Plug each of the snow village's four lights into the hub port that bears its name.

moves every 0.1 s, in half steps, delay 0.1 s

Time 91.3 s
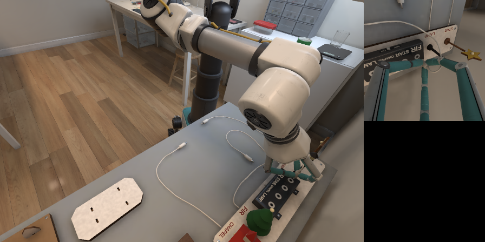C544 R582600305558581505581441504007t500490698i508505699m491506699e493529381

R501512502t500507498
R501514502496496501500
R499516503
R499516503498498501500m532492485
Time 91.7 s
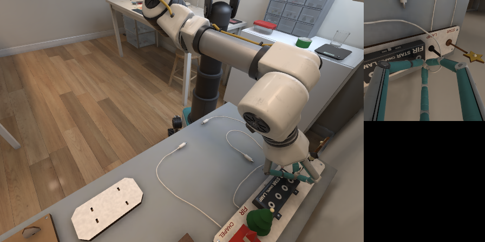C544 R582602305558581505581442506007t500490698i508505699m491506699e494529381

R499516503
R500514504
R500512504t500506498
R501510504
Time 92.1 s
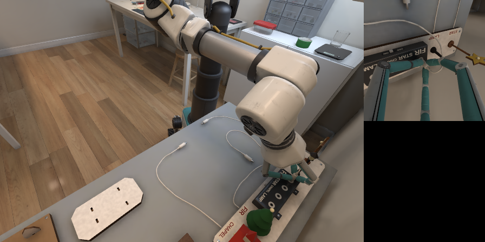C544 R582604305558581505581442507007t500491697i508507699m492508698e495530381

hold
Rm531489485
hold
hold
R500510500500486500500t500511497i457483475m541482477
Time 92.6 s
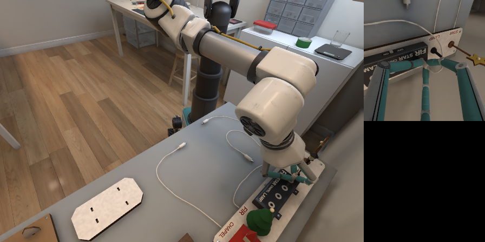C544 R582604305558581505581442507007t500492697i508507699m492508698e495530381

R499512496500474500500t500512496i455482473m543481475
R500512496500466500500i458484476
R501512497501470502500i458485477m540483478
R501510504501492502500
